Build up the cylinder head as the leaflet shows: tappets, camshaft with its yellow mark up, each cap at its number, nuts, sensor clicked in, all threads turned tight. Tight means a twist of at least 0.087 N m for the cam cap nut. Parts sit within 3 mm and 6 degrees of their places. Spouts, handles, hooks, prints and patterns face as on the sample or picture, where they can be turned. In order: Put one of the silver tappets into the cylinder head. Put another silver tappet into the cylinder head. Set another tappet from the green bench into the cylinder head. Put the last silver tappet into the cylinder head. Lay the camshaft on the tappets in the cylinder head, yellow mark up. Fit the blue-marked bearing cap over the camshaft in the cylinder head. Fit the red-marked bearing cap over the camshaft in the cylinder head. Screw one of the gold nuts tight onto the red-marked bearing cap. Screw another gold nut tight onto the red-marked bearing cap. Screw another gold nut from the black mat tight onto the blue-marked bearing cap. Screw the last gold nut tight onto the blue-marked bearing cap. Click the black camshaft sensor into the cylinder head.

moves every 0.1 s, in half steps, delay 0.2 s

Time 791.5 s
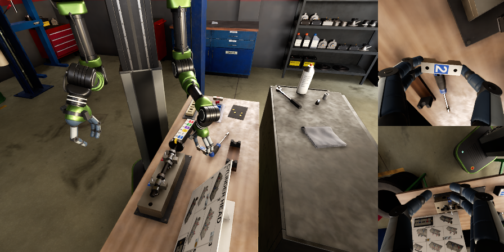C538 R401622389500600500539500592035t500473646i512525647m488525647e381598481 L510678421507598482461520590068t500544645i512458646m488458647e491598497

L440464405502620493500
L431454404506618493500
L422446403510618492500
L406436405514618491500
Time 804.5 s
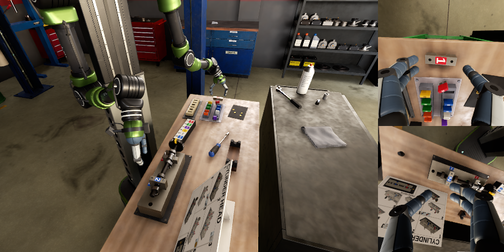C538 R455622365500600500488500599035t500473646i512525647m488525647e392598434 L555685584500600500594500466087t500553645i512448647m488449646e491595527

L498514501
L497528499
L497540499
L497544499
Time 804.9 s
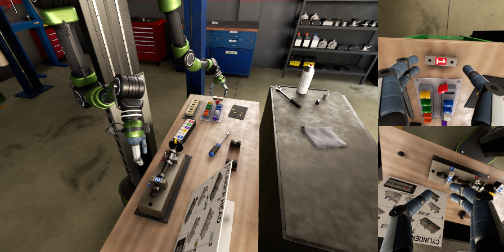C538 R455622365500600500488500599035t500473646i512525647m488525647e392598434 L555687584500600500594500466087t500553645i512448647m488449646e492594528

L497538499
L498528501
hold
hold
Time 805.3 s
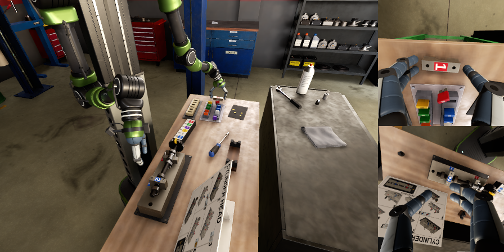C538 R455622365500600500488500599035t500473646i512525647m488525647e392598434 L555693584500600500594500466087t500553645i512448647m488449646e494593531

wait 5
L499500498
hold
hold
L497498499
hold
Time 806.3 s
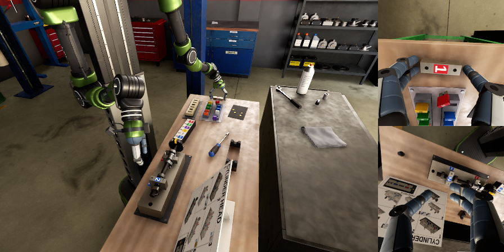C538 R455622365500600500488500599035t500473646i512525647m488525647e392598434 L555694584500600500594500466087t500553645i512448647m488449646e495593532

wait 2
L496498501t500496500i500504500m500505500
Lt500495500i500505500
Lt500495500m500505500
Lt500495500i500505500m500505500
Lt500495500i500505500m500505500
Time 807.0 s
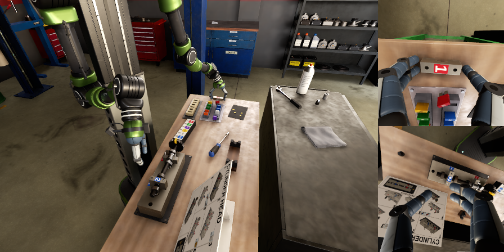C538 R455622365500600500488500599035t500473646i512525647m488525647e392598434 L555694584500600500594500466080t500549645i512452647m488452646e494593532

Lt500495500i500505500m500505500
Lt500495500i500505500m500505500
Lt500499500i500501500m500501500
Lt500493500i500505500m500505500
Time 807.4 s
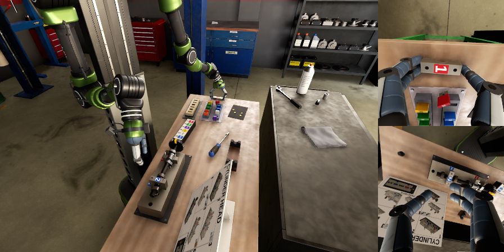C538 R455622365500600500488500599035t500473646i512525647m488525647e392598434 L555694584500600500594500466070t500544645i512457647m488457646e494593532

Lt500486498i500510499m500510499
L498492501t500482498i500513499m500514499
L498486501i500513499
L498476501t500482498i500515499m500516499
L497468499
L497464499i500515498
L496462500
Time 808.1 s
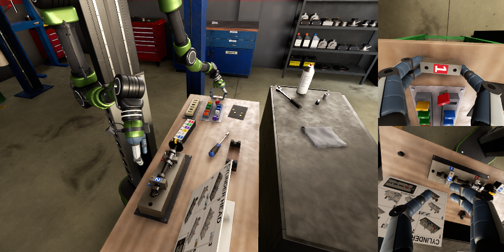C538 R455622365500600500488500599035t500473646i512525647m488525647e392598434 L555692584500600500594500466068t500543645i512457647m488458647e493593530

L497470499
hold
L497492499
hold
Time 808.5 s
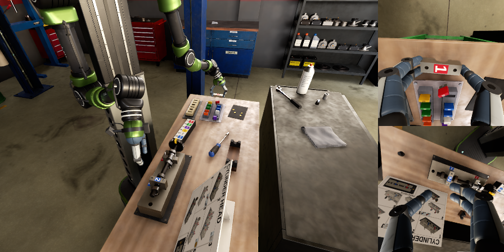C538 R455622365500600500488500599035t500473646i512525647m488525647e392598434 L555687584500600500594500466068t500543645i512457647m488458647e491594528

hold
L498470501
L498440501
L497396499
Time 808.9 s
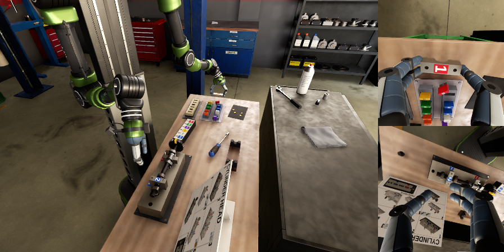C538 R455622365500600500488500599035t500473646i512525647m488525647e392598434 L555686584500600500594500466068t500543645i512457647m488458647e491594527

L495364493500504500500
L493346471500524500500
L489350442500550500500
L487384409501582502500
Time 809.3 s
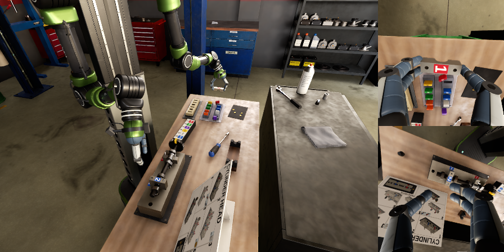C538 R455622365500600500488500599035t500473646i512525647m488525647e392598434 L555665582500600500592500460068t500543645i512457647m488458647e487596522

L482424385501604502500
L476464381503616507500
L474490388511618511500
L494504401519614505500
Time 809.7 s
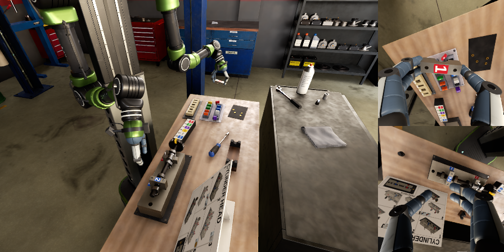C538 R455622365500600500488500599035t500473646i512525647m488525647e392598434 L553653567499600502564502423068t500543645i512457647m488458647e484597516

L521508410526610496500
L543508406530608489500
L556506395530610482500
L561504378527614481500
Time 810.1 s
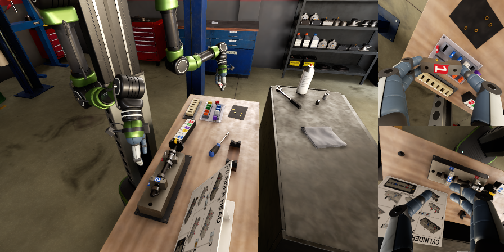C538 R455622365500600500488500599035t500473646i512525647m488525647e392598434 L555654553504599516509515402068t500543645i512457647m488458647e482598511

L559502362525618482500
L550498344523622483500
L539498329521624483500
L522496316518628485500
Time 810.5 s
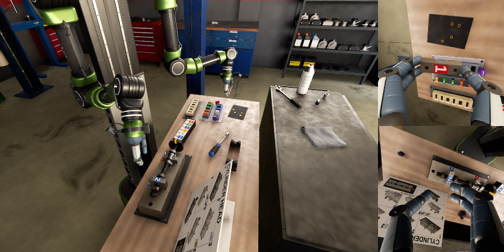C538 R455622365500600500488500599035t500473646i512525647m488525647e392598434 L566655532525594521451532419068t500543645i512457647m488458647e479598507

L505496307516630485500
L481496300515632488500
L461496297515634490500
L437496297516638492500
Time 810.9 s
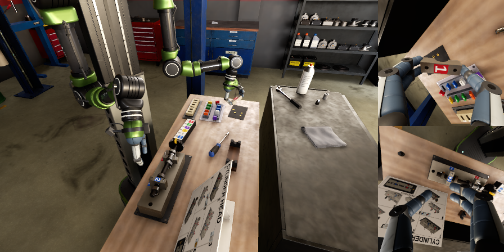C538 R455622365500600500488500599035t500473646i512525647m488525647e392598434 L570654502543590506414543472068t500543645i512457647m488458647e474598507

L415498301514640492500
L391498310515640494500
L372500322516642496500
L352500338518642497500
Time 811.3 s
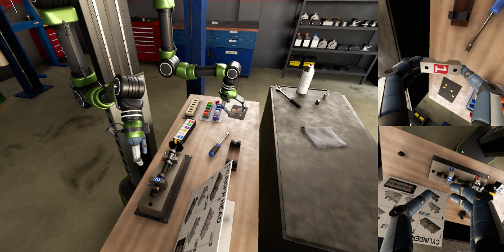C538 R455622364500600500488500599035t500473646i512525647m488525647e392598434 L557654465540589478426546550068t500543645i512457647m488458647e471598509

L339500354518642497500
L327500373521642498500
L324500392523640498500
L323498412525638497500
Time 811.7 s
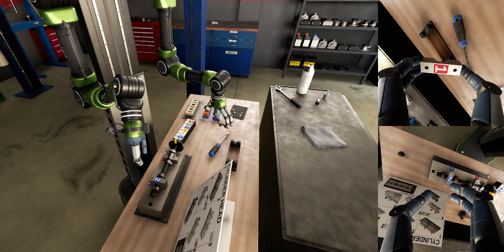C538 R454622364500600500488500599035t500473646i512525647m488525647e392598434 L532654441519592465485538591068t500543645i512457647m488458647e471598512

L329498428526634496500
L340496446530630495500
L352496460531624492500
L367492472532618490500
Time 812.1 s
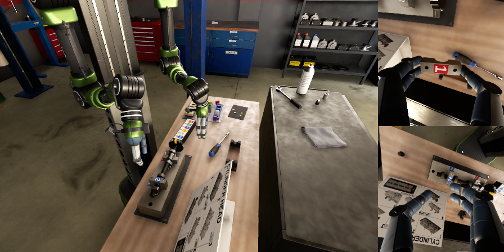C538 R454622364500600500488500599035t500473646i512525647m488525647e392598434 L505654429498597475553523582068t500543645i512457647m488458647e474598513

L383490479534612487500
L403488471530610484500
L417486457523610481500
L420492436511614485500
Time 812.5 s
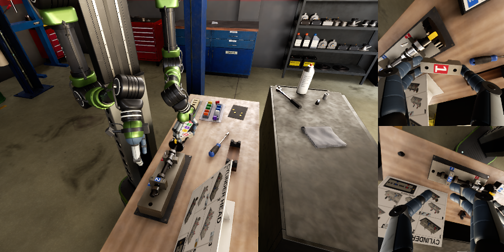C538 R454622364500600500488500599035t500473646i512525647m488525647e392598434 L489653425495600493589508544068t500543645i512457647m488458647e476598508

L419500424505612492500
L429516433501592497500
L448532449499566498500
L470544473498538501500
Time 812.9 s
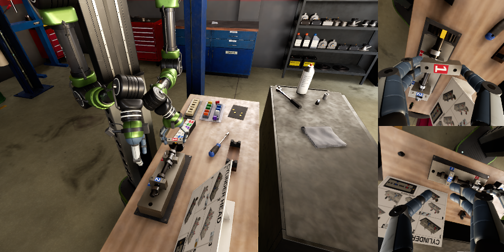C538 R454622364500600500488500599035t500473646i512525647m488525647e392598434 L477653415500600501599500487068t500543645i512457647m488458647e475598502

L487548488
L495536498
hold
hold
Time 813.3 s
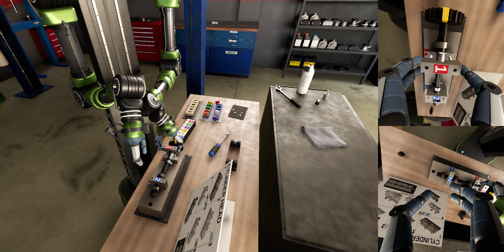C538 R454622364500600500488500599035t500473646i512525647m488525647e392598434 L473660411500600501596500470068t500543645i512457647m488458647e474598500

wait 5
L501498504
hold
hold
hold
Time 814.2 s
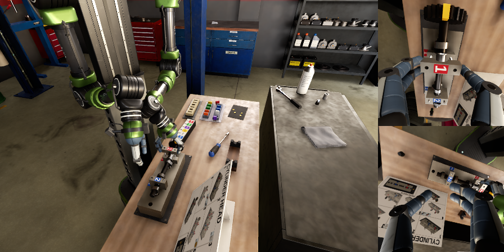C538 R454622364500600500488500599035t500473646i512525647m488525647e392598434 L473661411500600500596500470068t500543645i512457647m488458647e474598500

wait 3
L496502501
L496504501498500501500
L496508501
L499512503
L499514503
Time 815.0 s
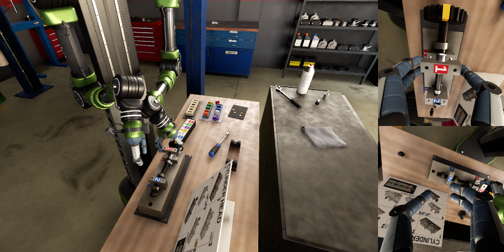C538 R454622364500600500488500599035t500473646i512525647m488525647e392598434 L473662411499600500596500470068t500543645i512457647m488458647e474598500

L499516503
L498522501
L499528503
L501532502
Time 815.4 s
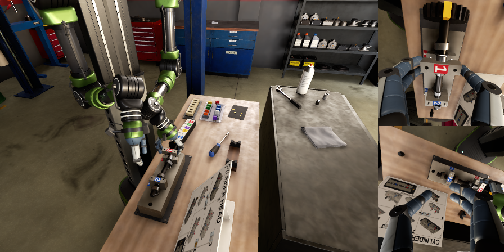C538 R454622364500600500488500599035t500473646i512525647m488525647e392598434 L473664411499600499596501470068t500543645i512457647m488458647e474598500

L501532502
L501524502
hold
hold
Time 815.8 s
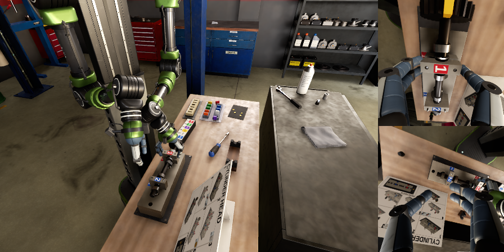C538 R454622364500600500488500599035t500473646i512525647m488525647e392598434 L473670411499600499596501470068t500543645i512457647m488458647e474598499

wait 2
Lt500491499i500507499m500508499
Lt500500501i500501500m500501500
Lt500502500i500499500m500499500
Lt500503500i500497500m500497500
Lt500503500i500496500m500496500
Lt500507500i500493500m500492500
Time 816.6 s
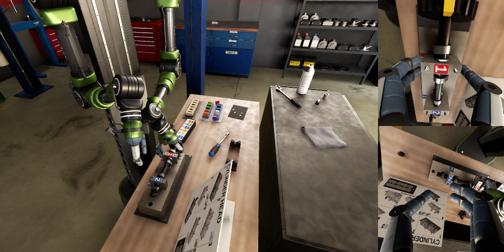C538 R454622364500600500488500599035t500473646i512525647m488525647e392598434 L473671411499600499596501470075t500546645i512455646m488455647e474598499

Lm500494500
hold
hold
hold
hold
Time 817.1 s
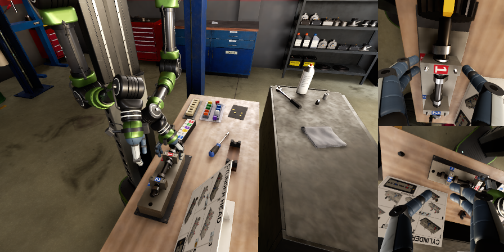C538 R454622364500600500488500599035t500473646i512525647m488525647e392598434 L473671411499600499596501470086t500552645i512449647m488449647e474598499

hold
Lt500501500i500499500m500498500
Lt500507501i500493501m500493501
Lt500515501i500485501m500485501
Lt500518501i500485501m500481500
Lt500514500i500484499m500484499
Lt500510499
Lt500505499
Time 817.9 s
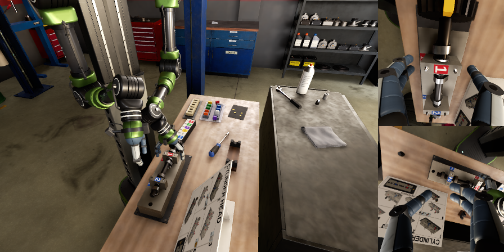C538 R454622364500600500488500599035t500473646i512525647m488525647e392598434 L473671411499600499596501470118t500568647i512434648m488432648e474598499

hold
hold
L499472503t500491500i500509500m500509500
L502446506500494500500t500488500i500512500m500512500
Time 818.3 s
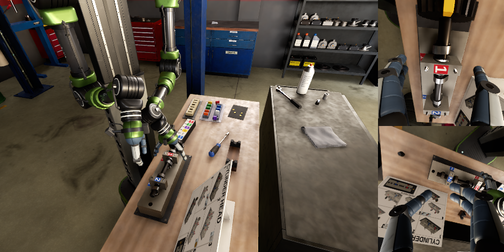C538 R454622364500600500488500599035t500473646i512525647m488525647e392598434 L473671411499600499596501470126t500575646i512427646m488426647e474598499

L515428522500470500500t500489500i500512500m500511500
L534426543500440500500t500490499i500511499m500511499
L550444562500410500500t500490500i500511500m500511500
L558466572498392501500t500489500i500512500m500511500
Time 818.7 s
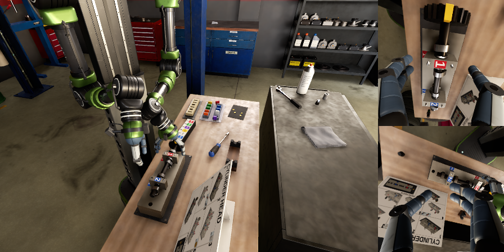C538 R454622364500600500488500599035t500473646i512525647m488525647e392598434 L476660415499600499599501489101t500561646i512442647m488442647e475598501

L557488560492390507500t500489500i500512500m500512500
L556500539484394515500t500489499i500512495m500512496
L560504518477398517500t500489495i500512491m500512493
L569506508470398518500t500489490i500514485m500513486
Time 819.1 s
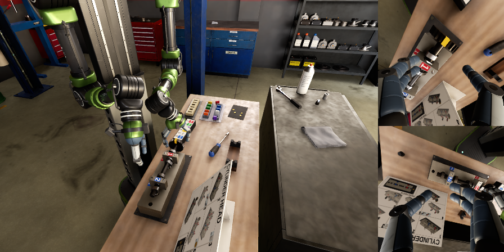C538 R454622364500600500488500599035t500473646i512525647m488525647e392598434 L483658422497600494592505539077t500549646i512455646m488454646e475598505

L583504511468396517500t500487485i500512488m500512487
L594500517467392515500t500488488i500510493m500510491
L608498529471386513500t500489492i500510497m500510496
L617496543473382513500t500490497i500512499m500510499
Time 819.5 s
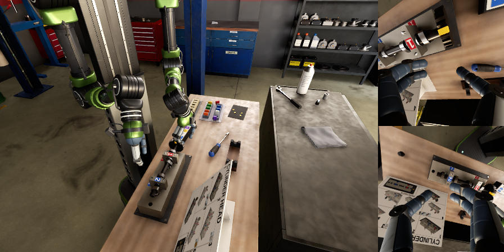C538 R454622364500600500488500599035t500473646i512525647m488525647e392598434 L498658424497596472549525584043t500532631i512472631m488471631e475598509

L625496559476378511500t500489499i500511499m500512499
L630498577478374510500t500489500i500505500m500505500
L630500594483370511500t500495500i500504500m500505500
L628502610485366512500t500500499i500501500m500501500
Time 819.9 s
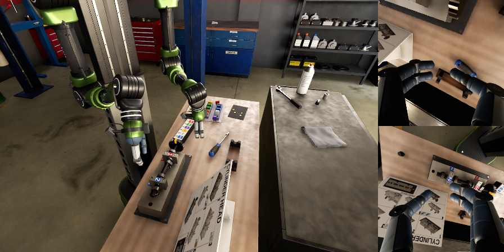C538 R454622364500600500488500599035t500473646i512525647m488525647e392598434 L515658431511592463494538592022t500521629i512482630m488481630e472598513

L619506626488364513500t500498499i500503499m500504499
L609508638489362515500t500498500i500501500m500502500
L593512648492360518500t500496499i500502499m500502499
L580514653493360520500t500493497i500505498m500505498
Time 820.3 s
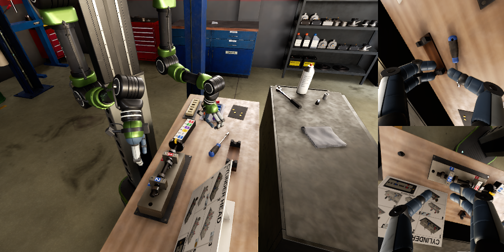C538 R454622364500600500488500599035t500473646i512525647m488525647e392598434 L537659453531591473425540553017t500518629i512484630m488484630e467597514

L562516656496362523500t500500501i500500501m500500501
L546520654495364526500m500499501
L528522646494368530500
L512524637494370534500
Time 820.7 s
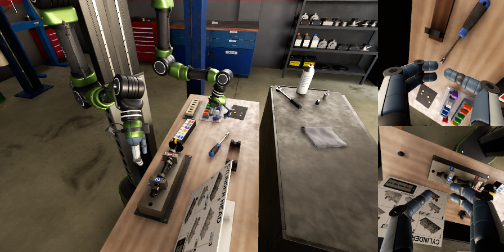C538 R454622364500600500488500599035t500473646i512525647m488525647e392598434 L546662475532594491405531493013t500516629i512486630m488485630e465597511

L496522624493376539500i500499500
L488524609492378540500
L496526591488380535500
L514528580487378527500
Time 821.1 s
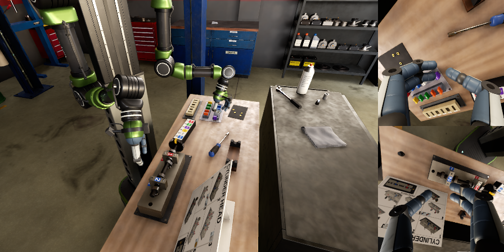C538 R455622364500600500488500599035t500473646i512525647m488525647e392598434 L547666497510599504434509426016t500517630i512484631m488484631e466598507

L536534576489376515500
L552540581494374507500
L563544587496374501500
L568546589500374500500
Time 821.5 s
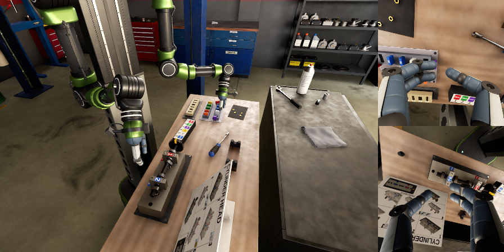C538 R455622364500600500488500599035t500473646i512525647m488525647e392598434 L551671508500600500487500401016t500517630i512484631m488484631e471598505

L571546591501374497500
L571546591501376497500
L571546591501376497500
L570546589501376497500
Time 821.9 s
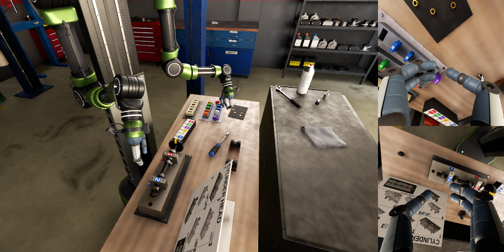C538 R455622364500600500488500599035t500473646i512525647m488525647e392598434 L562679522499600499553500415016t500517630i512484631m488484631e476598507

L570544587504378499500
L566542582504386499500
L556532568503404497500
L543524552503426497500
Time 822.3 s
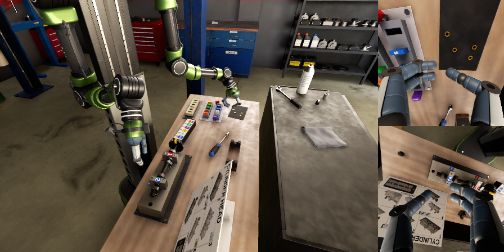C538 R455622365500600500488500599035t500473646i512525647m488525647e392598434 L572686536498600499594501467016t500517630i512484631m488484631e484598510

L527514532503454497500
hold
hold
hold
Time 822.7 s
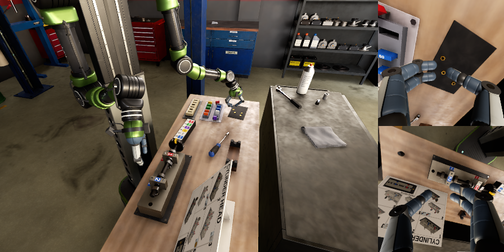C538 R455622365500600500488500599035t500473646i512525647m488525647e392598434 L578690543500600499600500499016t500517630i512484631m488484631e489597512

hold
hold
hold
hold
hold
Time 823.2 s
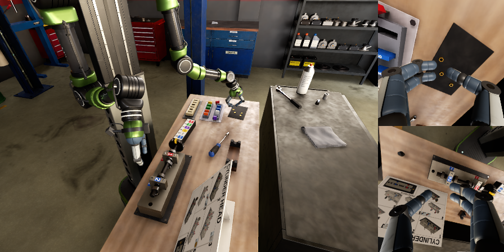C538 R455622365500600500488500599035t500473646i512525647m488525647e392598434 L578690543500600500600500500016t500517630i512484631m488484631e489597512

L496498500
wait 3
L496506500500516500500
L496516500500534500500
L493526498500548500500
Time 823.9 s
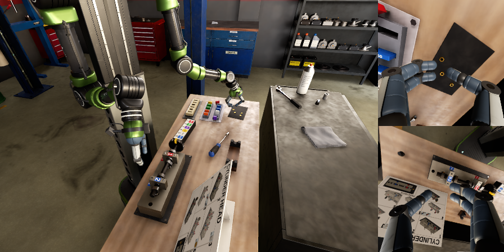C538 R455622365500600500488500599035t500473646i512525647m488525647e392598434 L578690543500600500600500498016t500517630i512484631m488484631e489597512

L495532498500552500500
L495534498499540498500
L496532501499524498500
L496522501
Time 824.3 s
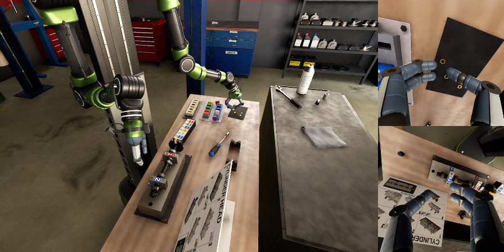C538 R455622365500600500488500599035t500473646i512525647m488525647e392598434 L577695543500600500596500473016t500517630i512484631m488484631e493596515

hold
hold
hold
hold
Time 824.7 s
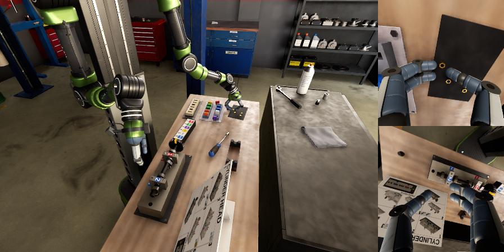C538 R455622365500600500488500599035t500473646i512525647m488525647e392598434 L577698543500600500595500469016t500517630i512484631m488484631e495596516

L499500503
L501502504
L501504504
L501506502
hold
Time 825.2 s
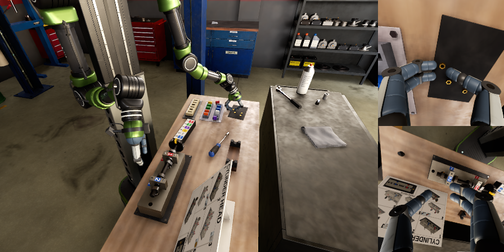C538 R455622365500600500488500599035t500473646i512525647m488525647e392598434 L578698543500600500595500469016t500517629i512484631m488484631e496595517

L498504501
hold
hold
hold
Lt500496501i500505500m500505500
